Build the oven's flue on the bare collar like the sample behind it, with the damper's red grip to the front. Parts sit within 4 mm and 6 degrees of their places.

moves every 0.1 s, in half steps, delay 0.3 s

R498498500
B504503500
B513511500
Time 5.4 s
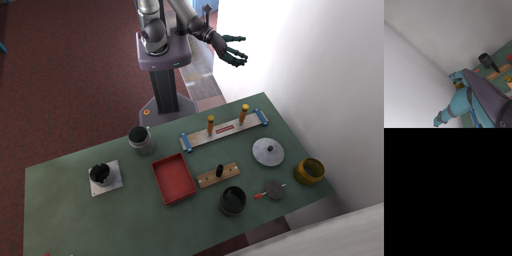C558 R551647434599514493493502400096t515488623i521606624m504606625r487607622l472604602e449577492

B526521500
B537530500
R505504495 B544536499
B546538499
B543536499
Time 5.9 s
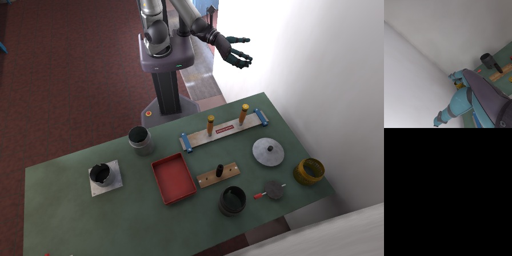C558 R556646429599514493493502400096t515488623i521606624m504606625r487607622l472604602e454577489

B535529500
B524520500
B511509500
hold
hold
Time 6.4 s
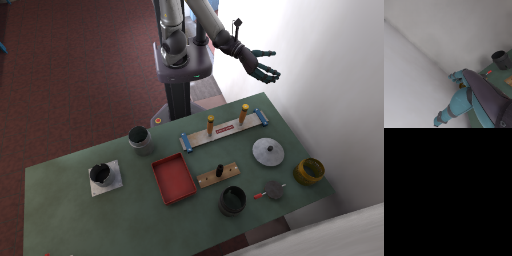C558 R579647410599514493492502400096t515488623i521606624m504606625r487607622l472604602e475577470

hold
hold
hold
hold
hold
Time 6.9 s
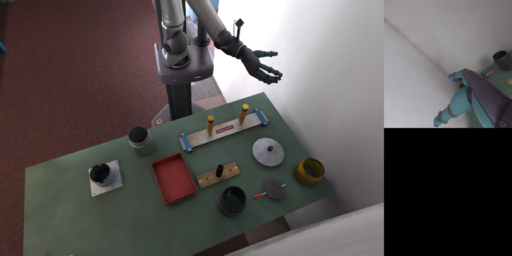C558 R579647409599514493492502400096t515488623i521606624m504606625r487607622l472604602e478577468

hold
Rr500499500
Ri501500500m501500500r500482501l500495503
Ri502500500r501452490l503467506
Rm502500500r502437461l507440489
Ri502500500r502455449l507442460
Rl502470454
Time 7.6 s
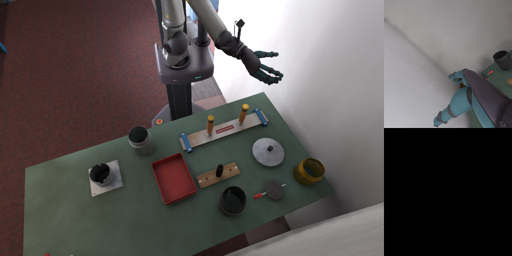C558 R579647409599514493492502400096t515488623i521606624m504606625r487602622l472603603e478577468

Rr501498480l500494469
Rl501501489
R498500498i500499501r500500495l501500496
R500510486499498506500t500505501i500496501m500497500r500500497l501500497
R500524468498496514500t500502501i500499501m500498500r500500499l500500499
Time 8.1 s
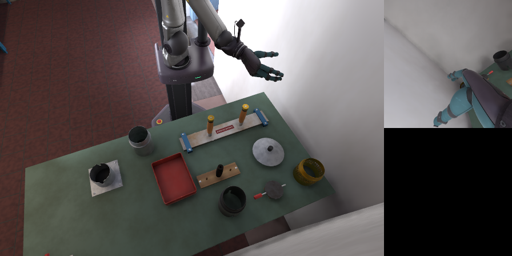C558 R579647409599514493492502400096t515488623i524605624m506606625r490540569l478539562e478577468

R503542446497494524500t500507502i500498501m500495500r500500499l500500499
R503556428494492532500t500499500i500503499m501500500r500501500l500500501
R505570410493490539500m500501500
R506580400493488543500t500497499
R507584392492488547500
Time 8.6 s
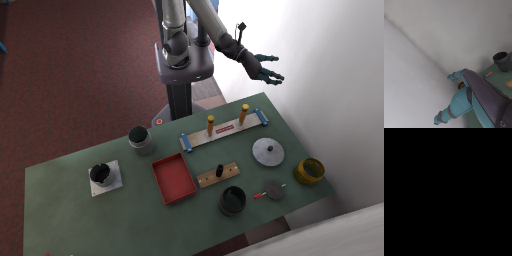C558 R580650405598520494494501400096t515491624i524602625m506604625r490540566l479539559e480577466

R507586390492488547500i500501500
R507586390492488547500
R507586390492488547500
R509586392492488549500l500500499
R511586393492488549500
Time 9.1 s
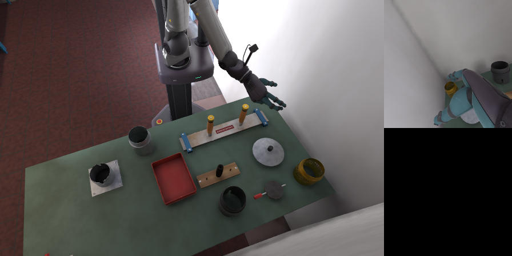C558 R582669383586551501504495400096t515490624i524604625m506604625r490541566l478539560e494581447

R511588393492488549500
R511588393492488547500r500499500
R511588393492488547500
R511586393492490547500
R513588395490488547500
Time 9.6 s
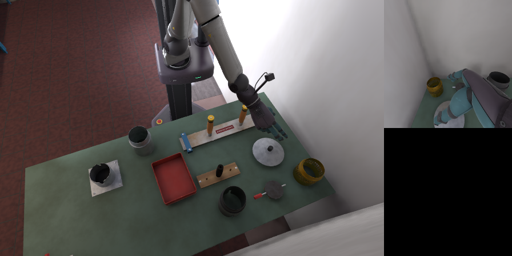C558 R583688361563577505515493401096t515490624i524603625m506604625r490541566l478539559e503590428

R513588395490488547500
R513590395490488547500
R513588395492488547500
R512582403493490543500
R511574413493490539500
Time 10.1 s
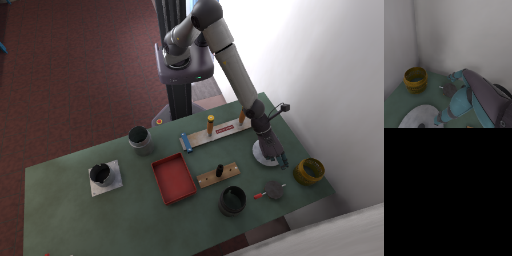C558 R585708339534594504526495404096t515490624i524603625m506604625r490540566l478539559e513607411

R508560431492492531500e536598456
R507548446493494525500
R504528466496496516500
hold
R498502496
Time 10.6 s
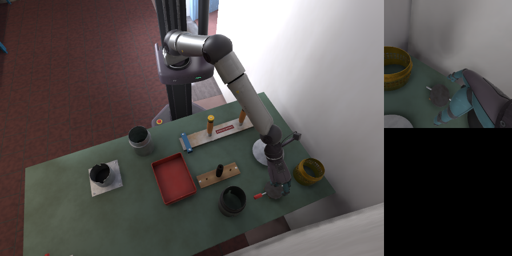C558 R586723321507600502534500406096t515490624i524603625m506604625r490540566l478539559e520624401

hold
hold
hold
hold
hold
R496496502
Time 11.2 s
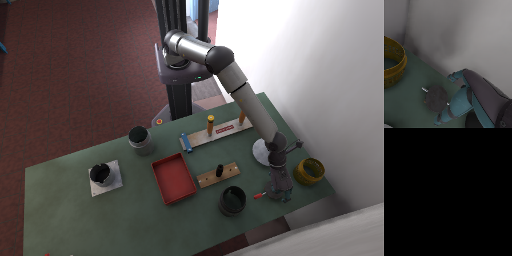C558 R587727317500600501536501407096t515490624i524603625m506604625r490540566l478539559e522631399

hold
hold
R498496502
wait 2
R498516502498500500500
R498534502
R496554502
R496560502
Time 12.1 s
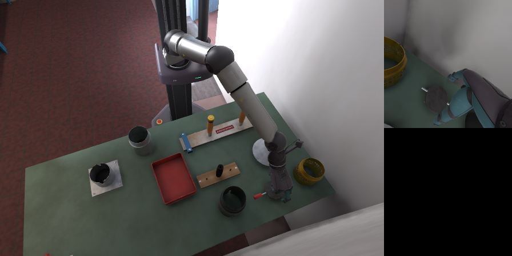C558 R587727317500600501536500407096t515490624i524603625m506604625r490540566l478539559e522631399

R496552502
R496542502
R498524502
hold
hold
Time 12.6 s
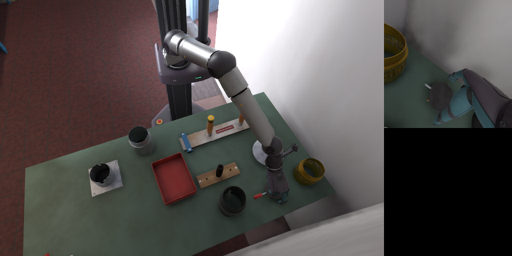C558 R586736317500600500535500406096t515490624i524603625m506604625r490540566l478539559e525636398

Rt500508501i500495500m500494500
Rt500515501i500489500m500488500
Rm500488500
Rt500509500m500489500
Rt500497500i500506499m500495500
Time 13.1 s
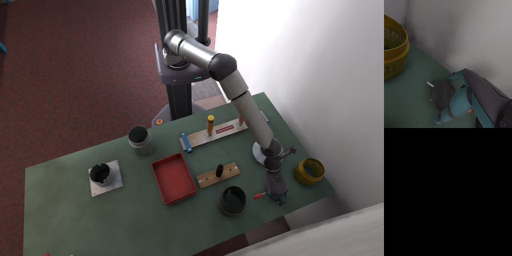C558 R586739317500600500536500407096t515491624i524602626m506603625r490540566l478539559e525638398

Rt500505500i500498500m500498500
Rt500517500i500492501m500494500r500501498l501501498
Rt501528498i499485501m500490499r500500497
Rt501529498i499487501m500487499r500500497l501501497
Ri499486500m500486498r500500497
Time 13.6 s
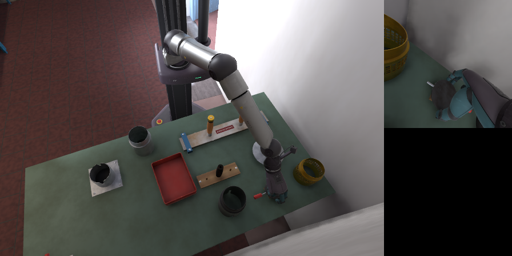C558 R586740317500600500536500407078t515500625i524596625m506591625r490540566l478539559e525638398

Rr500500497l500500498
Rt501528497r500500497l500500498
Rr500500497l500500498
hold
Rr500501497l500501498
R498486502
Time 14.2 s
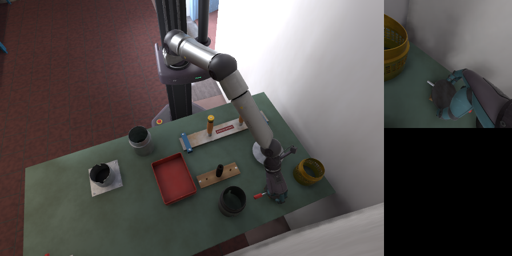C558 R586740317500600500536500407072t515504625i524592625m506591625r490540560l479540554e525638398

R498466502500506500500
R498438502498510500500r500501499l500501498
R500410502498516500500
R500388502498520500500
R500372502500524500500r499501499
R498362504500524500500
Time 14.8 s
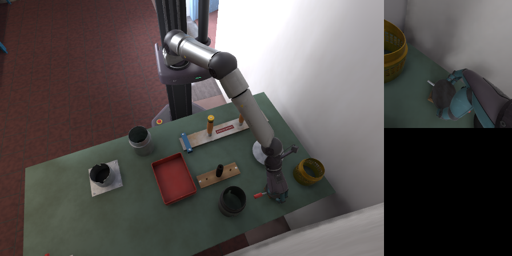C558 R586736317500600500533500406072t515504624i524592625m506591625r490541557l478541552e525636399

R496358503500526502500e490444529
R481360504500526500500e484444528
R463366506500526502500e478440530
R433388508500526500500
R402418512500528500500
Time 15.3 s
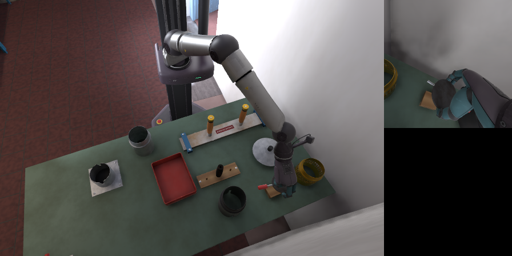C558 R586712317500600499518499402072t515504624i524592625m506591625r490542556l478542551e525623406

R377454513500528500500
R363486514500528500500
R361506515500526502500
R359516515500526502500
R359518515500526502500
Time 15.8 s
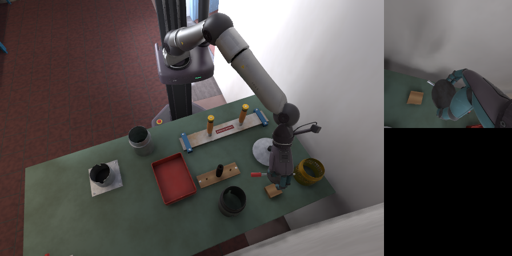C558 R573691318500600499499499400072t515504624i524592625m506591625r490542556l478542551e519609413

R359520515500528500500
R359520515500528500500
R361520517500526500500
R361518515500526500500e469480508
R359520515500526500500e469484504
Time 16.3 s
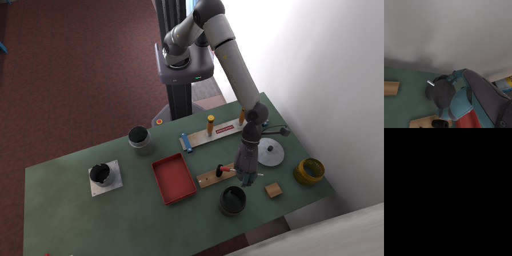C558 R542694321499600499478498402072t515504624i524592625m506591625r490542556l478542551e510598419

R359520515500528500500e471488503
R359520515500528502500e476492501
R361518515500528502500e476494497
R361520515500526502500
R361520515500526500500
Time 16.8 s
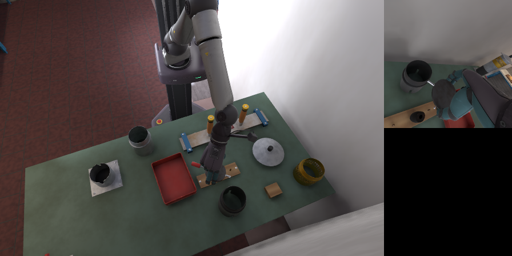C558 R514699324499600499460499408072t515504624i524592625m506591625r490542556l478542551e504595421

R359520515500526500500
R359520515498526500500t502528498i498486501r500501500
R361520515500526502500
R361520515500528502500
R361520515500528502500
